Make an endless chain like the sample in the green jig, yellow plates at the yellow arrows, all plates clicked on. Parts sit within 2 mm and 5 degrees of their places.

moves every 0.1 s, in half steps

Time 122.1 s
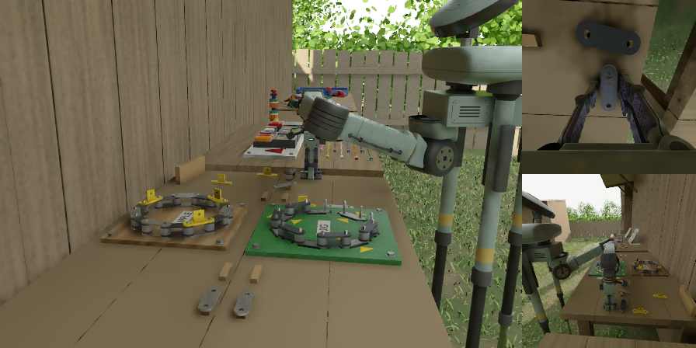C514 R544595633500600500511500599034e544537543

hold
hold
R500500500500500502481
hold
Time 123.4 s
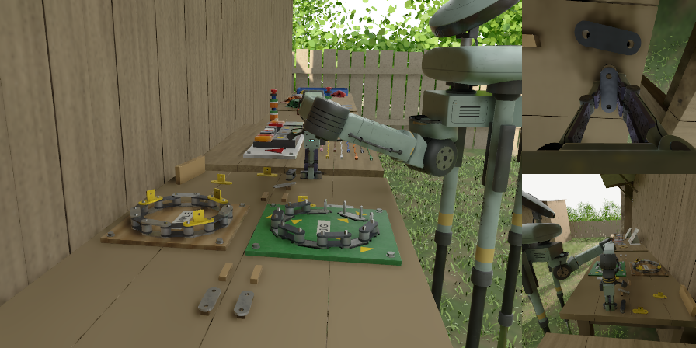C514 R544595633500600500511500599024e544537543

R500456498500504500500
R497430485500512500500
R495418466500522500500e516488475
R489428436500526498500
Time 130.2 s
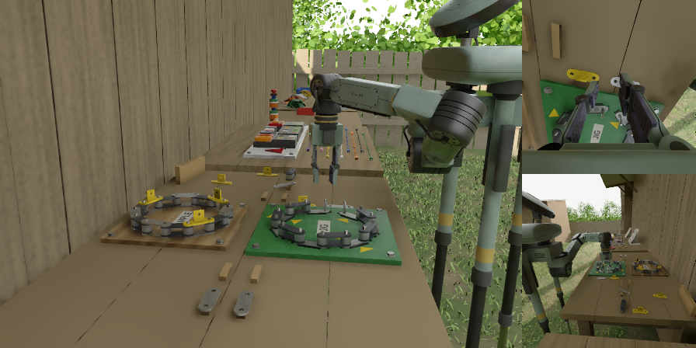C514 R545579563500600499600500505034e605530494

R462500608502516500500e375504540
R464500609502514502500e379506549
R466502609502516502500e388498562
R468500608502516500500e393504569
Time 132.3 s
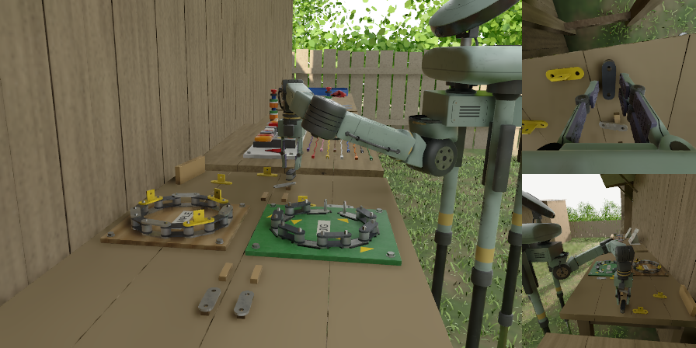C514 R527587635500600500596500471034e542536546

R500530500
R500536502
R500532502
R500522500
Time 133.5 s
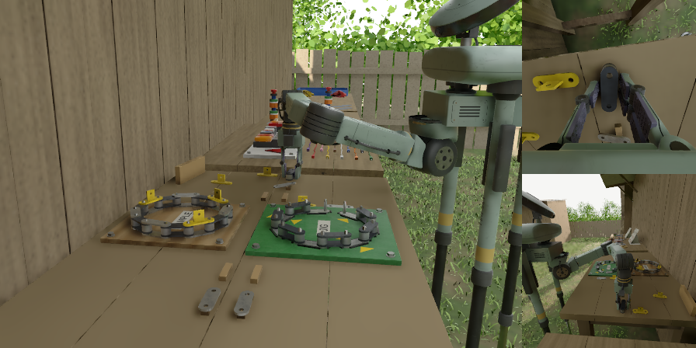C514 R527595635500600500596500471034e541540546

hold
hold
hold
hold
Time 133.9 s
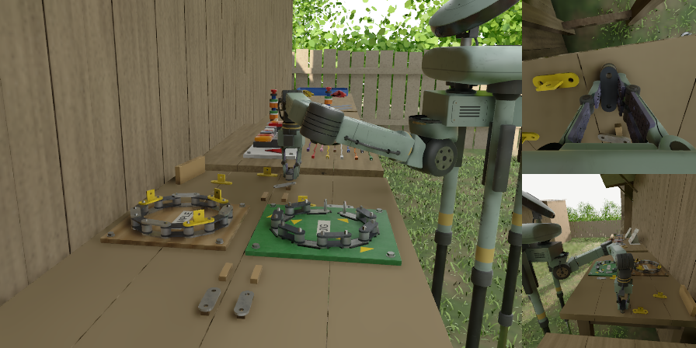C514 R527595635500600500596500471024e541540546

hold
hold
hold
hold
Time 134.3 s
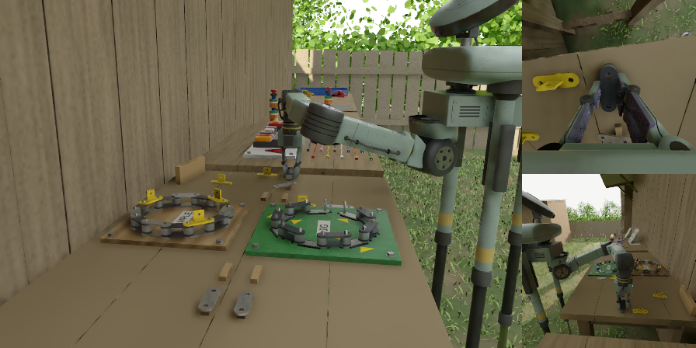C514 R527595635500600500596500471024e541540546

hold
hold
R500478500
R501452496500498500500
R504424482500484500500
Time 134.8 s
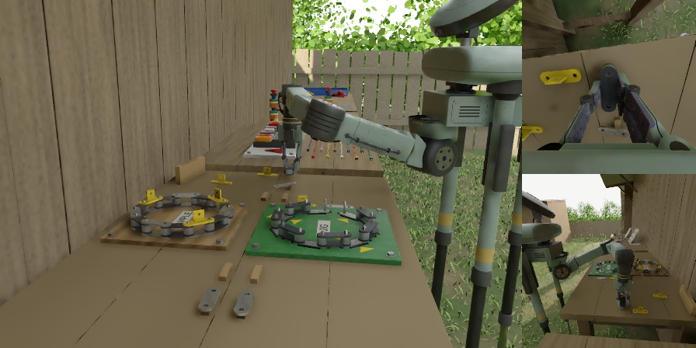C514 R528589634500600500596500472024e542538546

R508410465500466500500
R515424434500456500500
R521452402500454500500
R525478387500454500500
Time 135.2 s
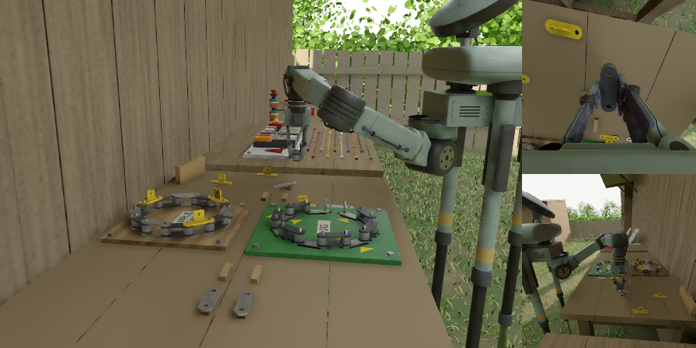C514 R531575618499600501600501505024e551529534

R526492383498454498500
R526498381498454498500
R526500381498454498500
R527502379498454500500
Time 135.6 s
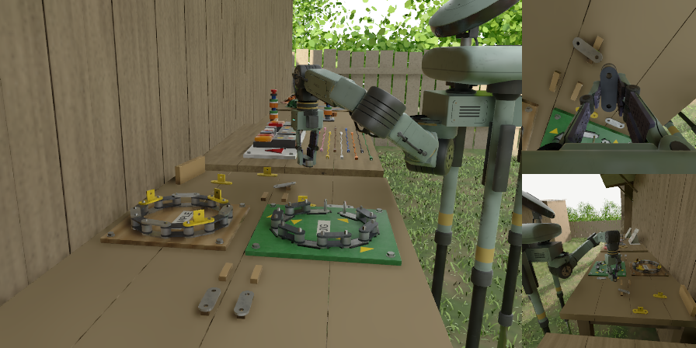C514 R537574592500600500592500538024e569529512

R527502379498454500500
R527500379500454498500
R526500383500454498500
R524500380498452500500
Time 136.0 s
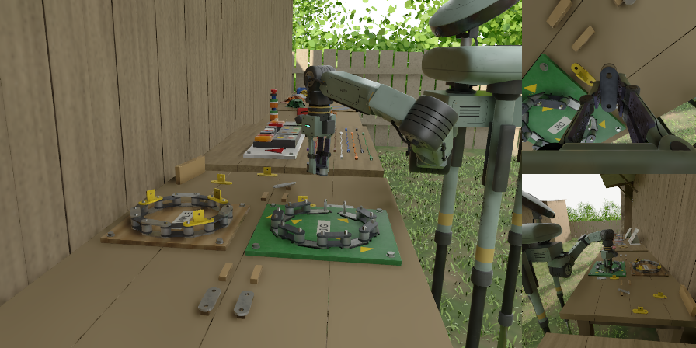C514 R543574566500600501574500568024e592533496

R527500379498452500500
R527500379498454500500
R526502383498456500500
R519510404500462498500e584510490
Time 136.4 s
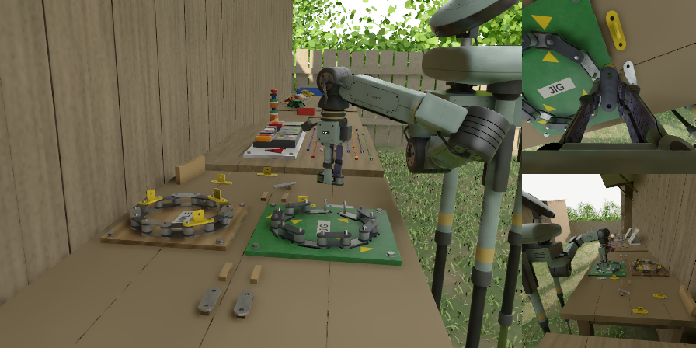C514 R548575541500600501547500588024e616538489

R515518430500470498500e573488502
R509522461498484500500e546484506
R503522486
R498518500
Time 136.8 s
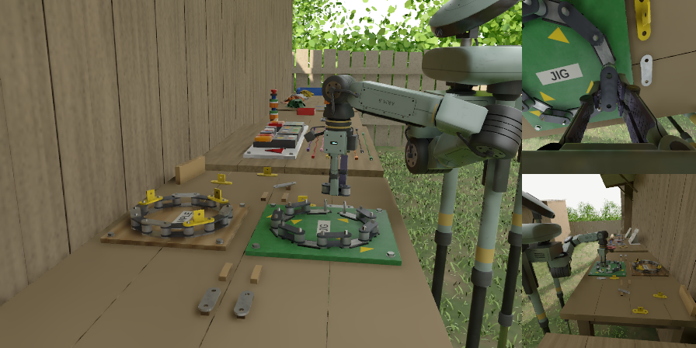C514 R550580534500600500537500593024e626537489

R498510502500500500500
hold
R500500500
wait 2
R502504500
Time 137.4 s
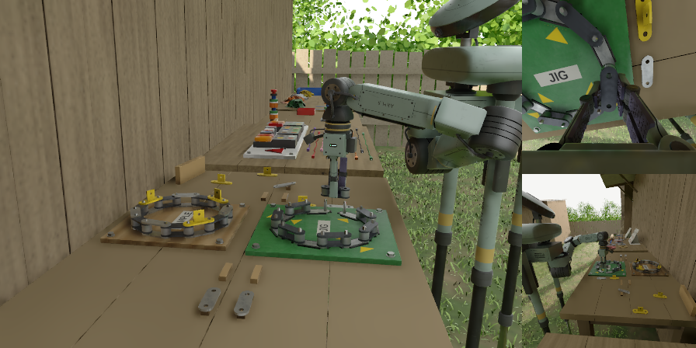C514 R550581534500600500537500593024e626537489

R502510500
R500512498
R500512498
R502514500
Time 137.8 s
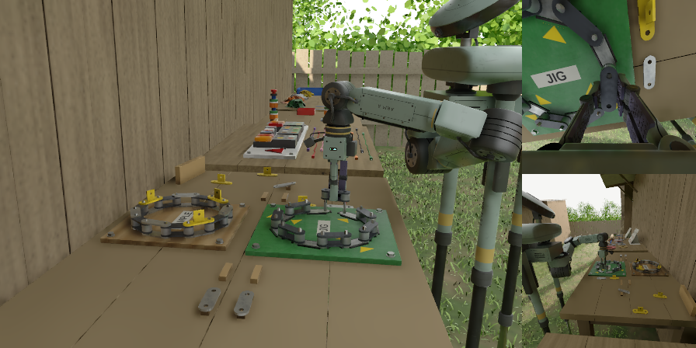C514 R550583534500600500537500593024e627539489

R500516502
R500520500
R500524500
R500524500
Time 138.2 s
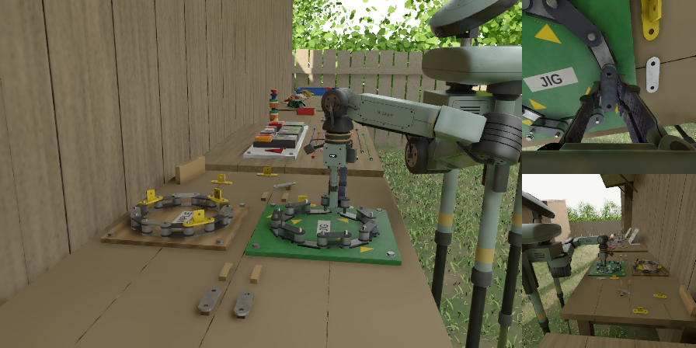C514 R550588534500600500537500593024e627541488

R500520500
R500514500
R500510500
hold
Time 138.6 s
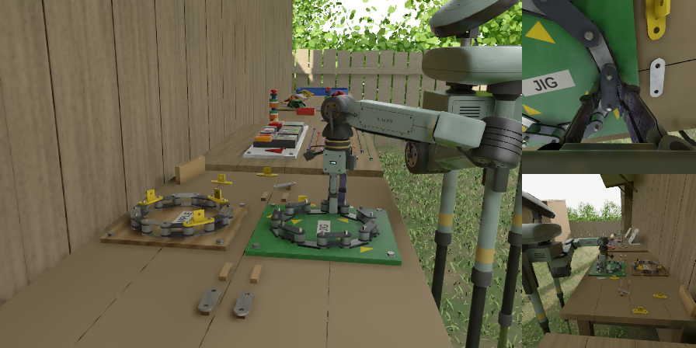C514 R550591534500600500537500593024e627542488

hold
R500500500
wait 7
R500500500500500500510
hold
hold
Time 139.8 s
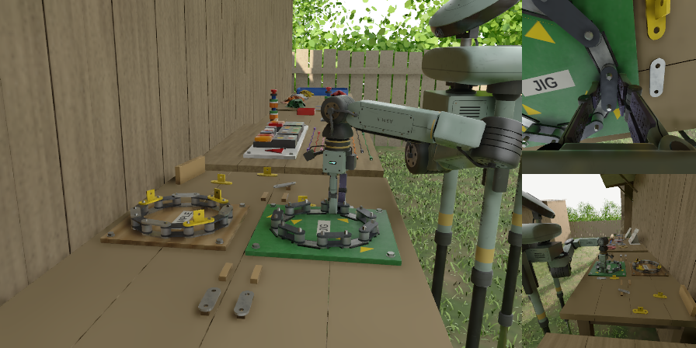C514 R550591534500600500537500593031e627542488

hold
hold
hold
R500486500
R500468502500498500500
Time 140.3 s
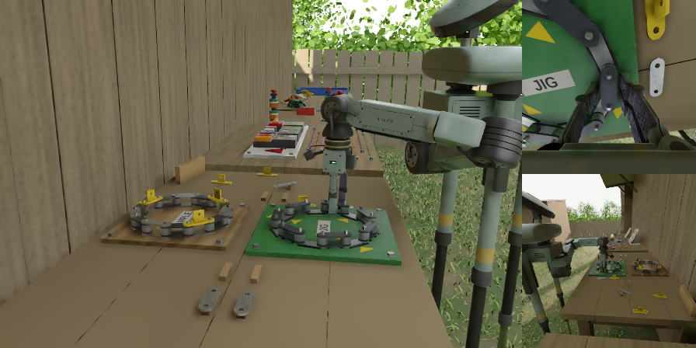C514 R550590534500600500537500593034e627542488

R491452512500494500500
R480444526500488500500
R461460549500482500500
R446482568500478500500
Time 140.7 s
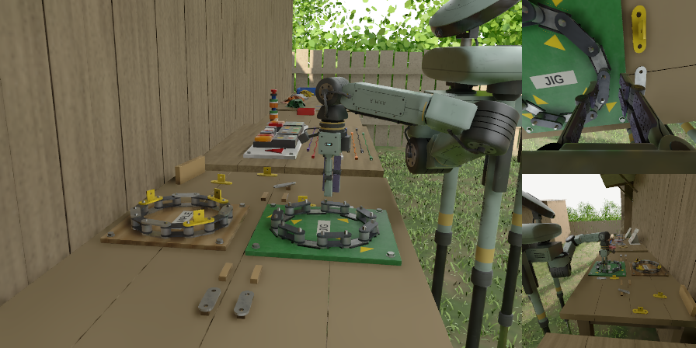C514 R545580540500600500529500596034e620534490

R440498577500476500500e400486519
R441504573500476500500e400498519
R455512558500480500500e424496520
R468520542500486502500e446506513
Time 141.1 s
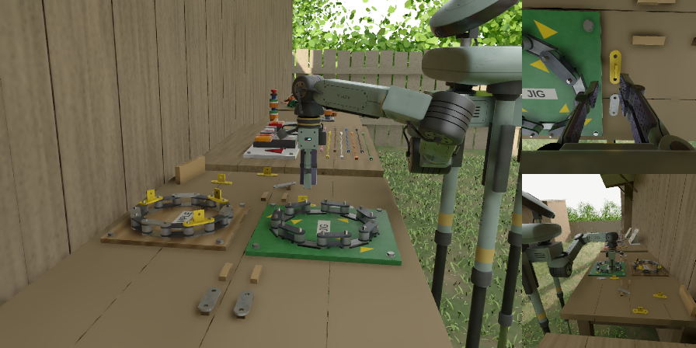C514 R533581555501600500512500599034e599530495

R483524521502492502500e467526499
R494522507e483532492
R500516500e495522493
R500510500e499512496
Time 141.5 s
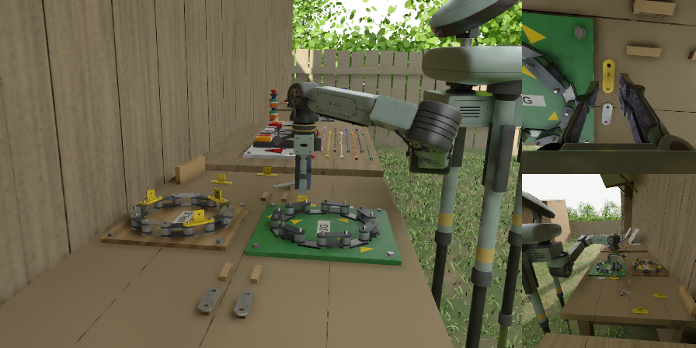C514 R531585558500600500509500600034e595535495

R500506498
hold
hold
hold
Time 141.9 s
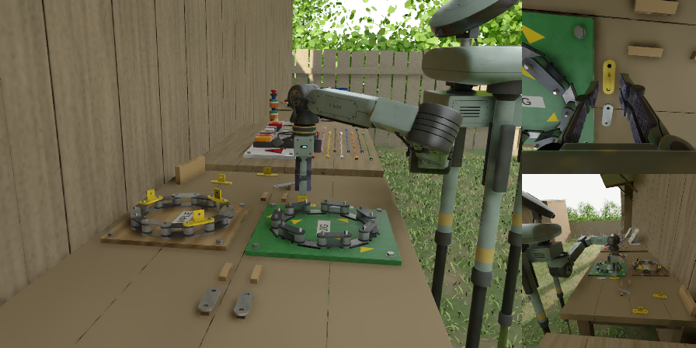C514 R531586558500600500509500600034e595536494

R500514500500504500484
R500526498500508500500
R500532498
R502530500
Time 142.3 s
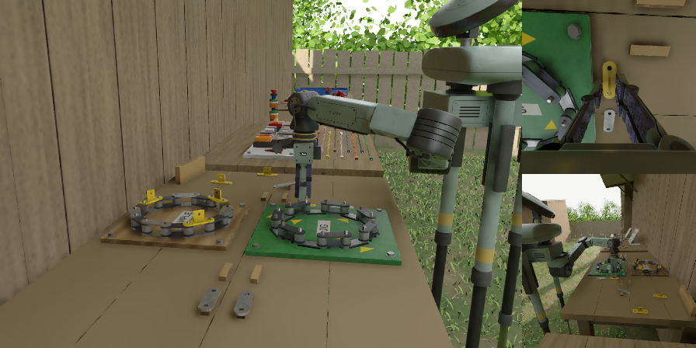C514 R531591558500600500512500599018e594538493

R500520500
R500512500
hold
hold
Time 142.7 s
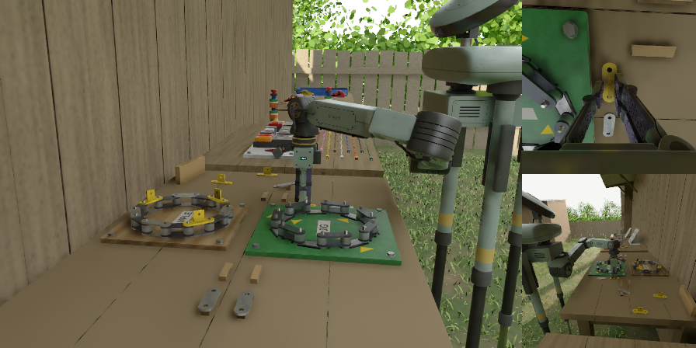C514 R531594558500600500512500599018e594540493

R500500500500500500482
hold
hold
hold
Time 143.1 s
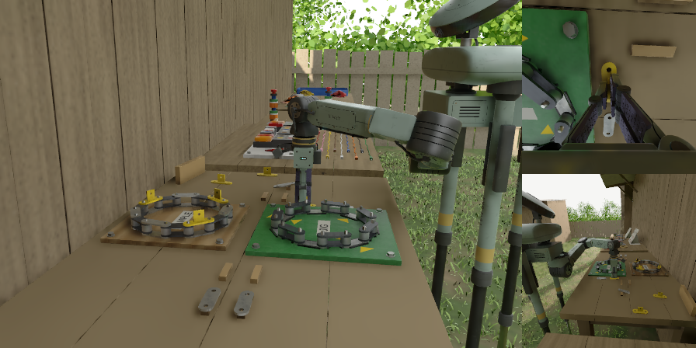C514 R531594558500600500512500599004e594540493

hold
hold
hold
hold
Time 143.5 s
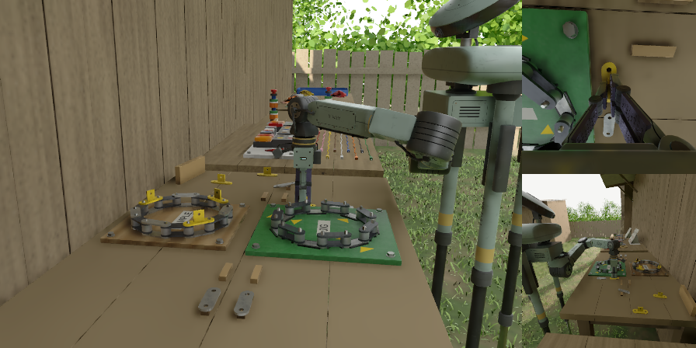C514 R531594558500600500512500599003e594540493

hold
hold
R500478498500498500500
R501454494500494500500
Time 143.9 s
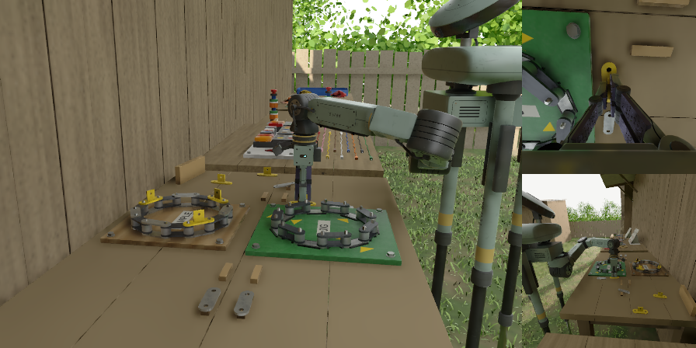C514 R531591557500600500511500599003e595539493

R507430479500486500500
R513418458500480500500
R522428429500476500500
R529452406498476500500
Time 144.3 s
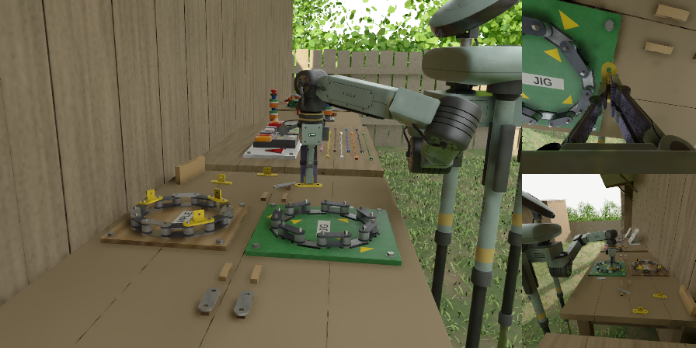C514 R535575546499600500496499600003e604533493

R532474390498476498500
R533490386500476498500
R533498384500474500500
R533500384498474500500
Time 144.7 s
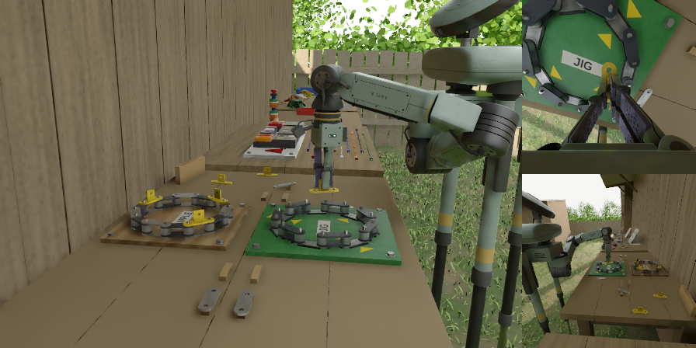C514 R542573521499600501477499597003e622536490

R535502387498476500500
R533502388498476500500e566490508
R533502386498474500500e559482513
R533502388498476500500e545492510
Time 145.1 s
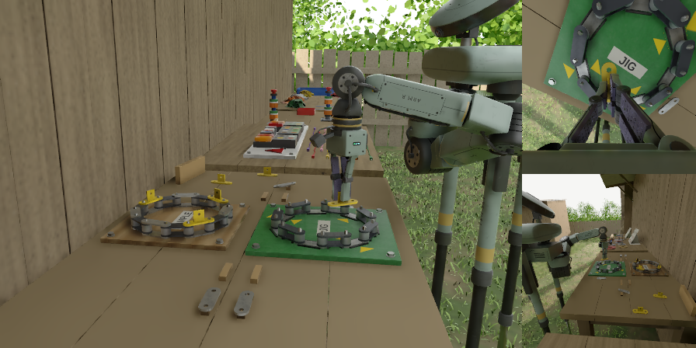C514 R550573496500600500459499591003e636536491

R529510406498480500500e532508503
R521518433498484500500
R510522465
R500522490
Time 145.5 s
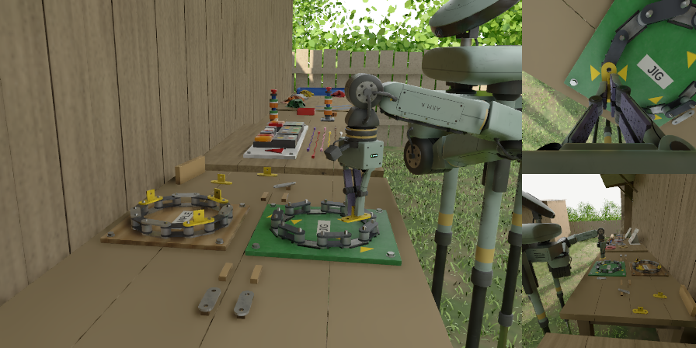C514 R554577484500600500451500587003e641538491

R498518500
R500512500
hold
hold
hold
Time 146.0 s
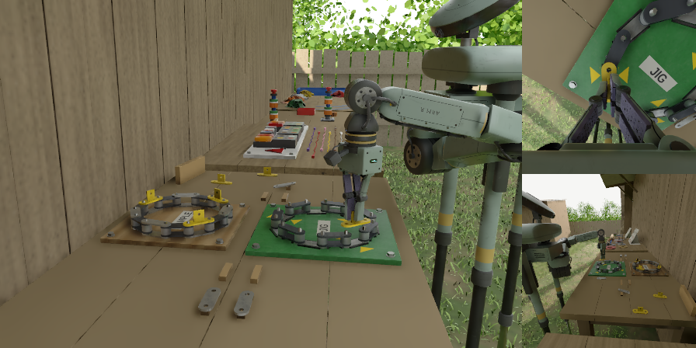C514 R554579484500600500451500587003e641539490

R500506502500498500500
R502512502
R502512500
R500510500
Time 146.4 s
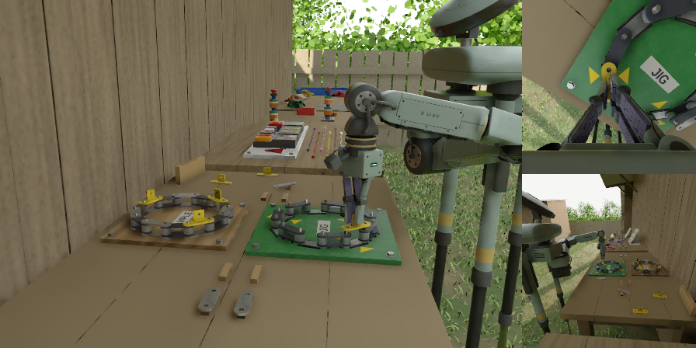C514 R554581484500600500450500587003e642540490

R500510500
R500510500
R500508500
R500508500
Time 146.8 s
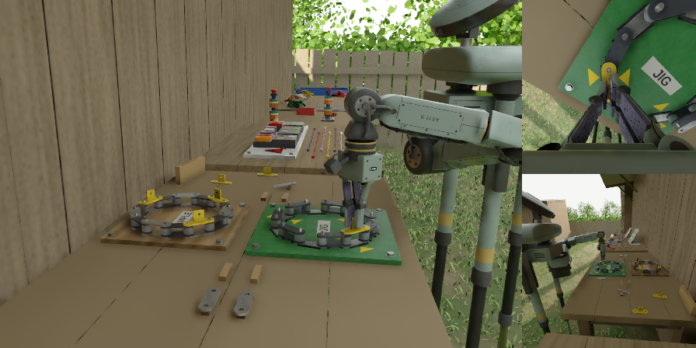C514 R554583484500600500450500587003e642541490

R500512500
R500516500
R500522500
R500526500
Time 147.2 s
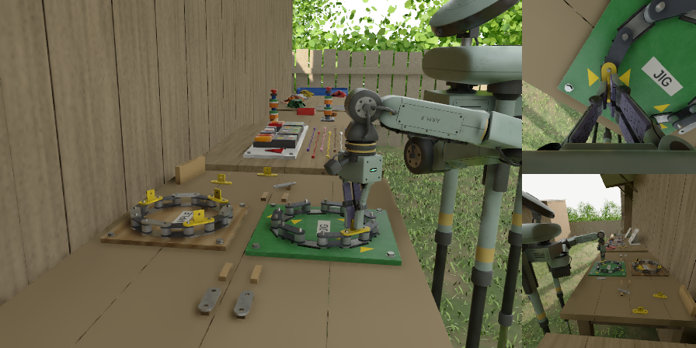C514 R554584484499600499450500587003e642541490

hold
hold
R500512500
R500504500500500498516
R500502500
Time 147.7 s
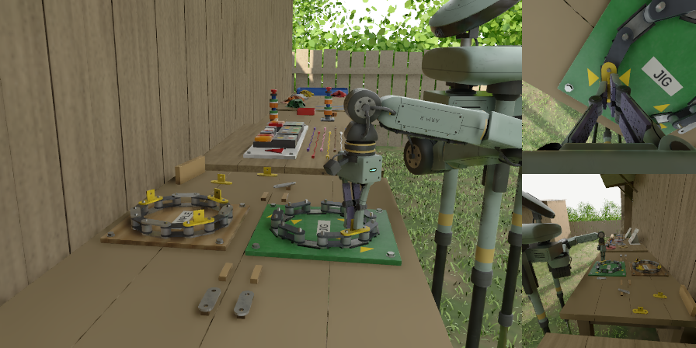C514 R554584484500600500450500587006e642541490

hold
hold
R500498500
hold
hold
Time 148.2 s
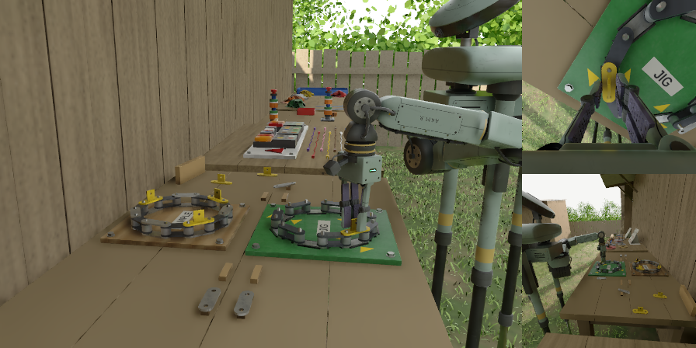C514 R554584484500600500450500587022e642541490

hold
R500480500500500500512
R499460506500502500500
R490452537500506500500
